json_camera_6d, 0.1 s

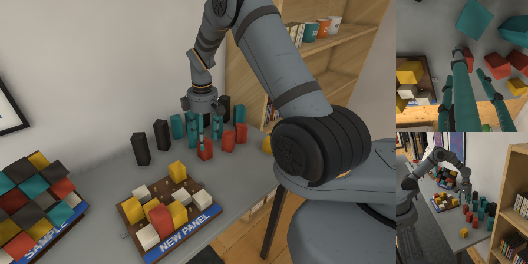R 23 28 770, 5 82 57, 17 -57 80, 72. Base. Camera 557, -5 -82 -57
{"arm": {"position": [0.023, 0.028, 0.770], "rotation": [-0.983, -0.059, 0.172, 0.174, -0.574, 0.800], "gripper": 0.072}, "base": [0.000, 0.000, 0.000]}

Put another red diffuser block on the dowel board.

{"arm": {"position": [0.024, 0.038, 0.776], "rotation": [-0.983, -0.061, 0.171, 0.174, -0.576, 0.799], "gripper": 0.072}, "base": [0.000, 0.000, 0.000]}
